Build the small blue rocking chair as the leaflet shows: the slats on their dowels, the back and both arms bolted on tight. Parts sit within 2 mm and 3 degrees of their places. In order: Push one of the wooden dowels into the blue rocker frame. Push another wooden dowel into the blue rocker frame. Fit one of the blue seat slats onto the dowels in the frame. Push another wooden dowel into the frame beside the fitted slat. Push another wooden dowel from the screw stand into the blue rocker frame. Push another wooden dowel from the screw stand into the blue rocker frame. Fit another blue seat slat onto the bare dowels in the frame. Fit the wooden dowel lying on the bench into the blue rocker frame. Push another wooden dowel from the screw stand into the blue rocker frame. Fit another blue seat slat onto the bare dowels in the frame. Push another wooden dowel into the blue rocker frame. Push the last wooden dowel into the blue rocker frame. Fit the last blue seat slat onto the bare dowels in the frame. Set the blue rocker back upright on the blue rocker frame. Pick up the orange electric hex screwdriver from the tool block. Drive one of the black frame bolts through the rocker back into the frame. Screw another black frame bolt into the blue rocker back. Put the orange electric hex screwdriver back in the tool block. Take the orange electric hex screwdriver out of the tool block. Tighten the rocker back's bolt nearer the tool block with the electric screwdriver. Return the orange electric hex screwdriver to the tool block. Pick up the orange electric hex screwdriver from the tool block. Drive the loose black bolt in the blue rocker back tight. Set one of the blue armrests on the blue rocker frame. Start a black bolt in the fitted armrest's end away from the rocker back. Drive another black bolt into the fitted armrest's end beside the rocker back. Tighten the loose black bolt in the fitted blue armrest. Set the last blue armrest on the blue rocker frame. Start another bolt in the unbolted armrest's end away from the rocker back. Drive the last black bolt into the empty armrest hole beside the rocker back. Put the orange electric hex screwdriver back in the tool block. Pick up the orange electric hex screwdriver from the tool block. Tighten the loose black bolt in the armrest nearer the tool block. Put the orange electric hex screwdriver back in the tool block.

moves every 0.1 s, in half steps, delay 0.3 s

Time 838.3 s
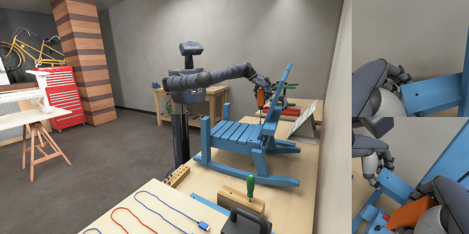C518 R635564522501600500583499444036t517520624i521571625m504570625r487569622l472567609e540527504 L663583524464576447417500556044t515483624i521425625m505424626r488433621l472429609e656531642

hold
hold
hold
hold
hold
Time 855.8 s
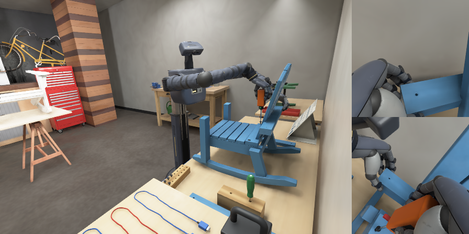C518 R636564523501600500583499444036t518520624i520571625m504570625r488568622l472567609e541527504 L664583523463576447418500557044t515483624i521425625m504424626r487432622l472429609e656531641

hold
hold
hold
hold
hold
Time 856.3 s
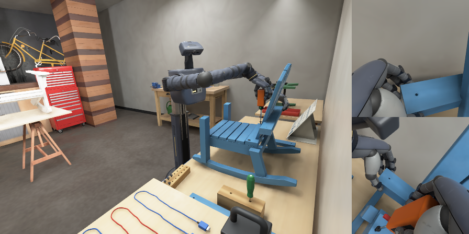C518 R636564523501600500583499444036t518520624i520571625m504570625r488568622l472567609e541527504 L664583523463576447418500557044t515483624i521425625m504424626r487432622l472429609e656531641

R501516499 L507502499
R504504501 L506502497
R504502501
hold
Rt500532490i500482495
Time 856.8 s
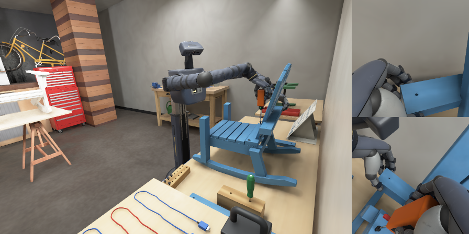C518 R636564523501600500583500444036t518520624i520571625m504570625r488568622l472567609e542526505 L664583523463576447418500557044t515483624i521425625m504424626r487432622l472429609e656531641

R501504499m501491497
Rt500531491i500483496
hold
hold
hold
